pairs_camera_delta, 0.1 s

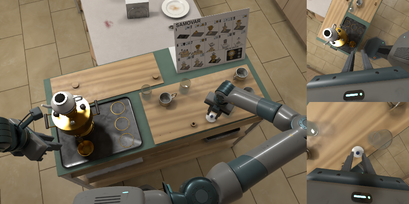R 307 65 1323, 0 42 91, 85 48 -22, 33. L -318 132 817, 15 23 96, 79 56 -26, 26. Base. Camera 1294, 0 -41 -91

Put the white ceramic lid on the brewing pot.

R: position x=+0 y=+4 z=+9 | L: position x=+0 y=+0 z=+0 | base forward=+0 left=+0 turn_left=+0.0
